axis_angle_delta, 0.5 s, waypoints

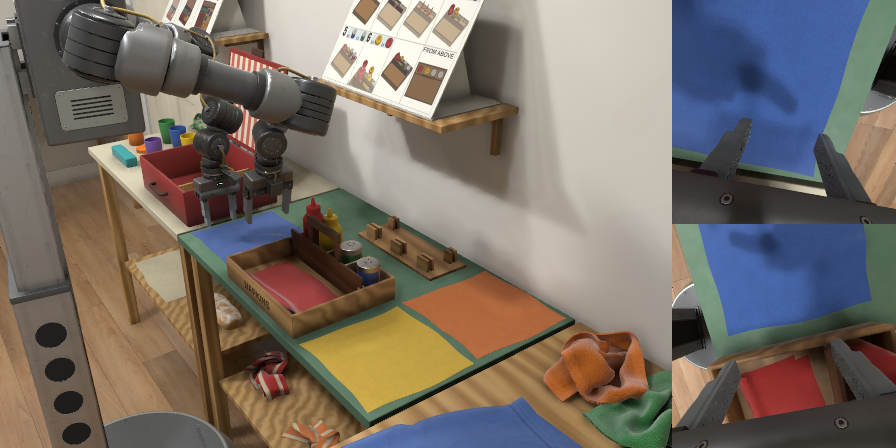R 413 6 137, -3 20 -98, 99 14 0, 90. L 341 196 59, 0 -4 -100, -99 -14 1, 63. Base. Camera -45 -1450 842, 36 82 -44, 91 -42 -3

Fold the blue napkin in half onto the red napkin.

right position: 1.5 4.9 -4.4; rotation: 0.12 -0.99 -0.03 0.3
left position: 4.9 5.0 1.7; rotation: -1.00 -0.09 -0.03 2.0; gripper: 8.7
base: 0.0 0.0 0.0
